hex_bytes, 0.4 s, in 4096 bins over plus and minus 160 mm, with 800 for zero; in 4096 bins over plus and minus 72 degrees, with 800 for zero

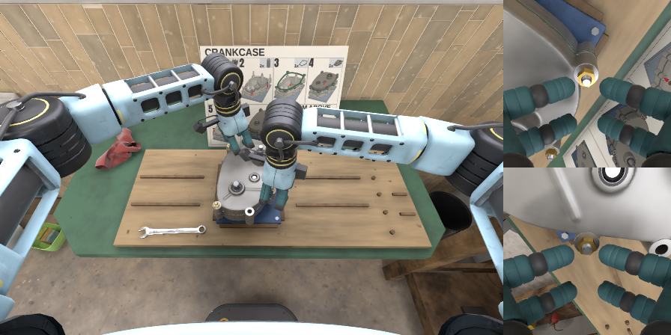R 68 495 269, 8 100 -3, 39 0 92, 17, tips 19 -17 109, 19 16 109, -19 17 109, -19 -17 109. L -42 493 422, 8 100 4, -45 0 89, 17, tips 19 17 109, 19 -17 109, -19 -16 109, -19 17 109. Base. Head 0 55. Camera 605, 0 82 57, 100 0 0

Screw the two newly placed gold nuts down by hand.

84B8BA80E7937FD2DAD8880080080080080080080080080080080080084A8B98157977FE2D9D81800800800800800800800800800800800800800800800800800
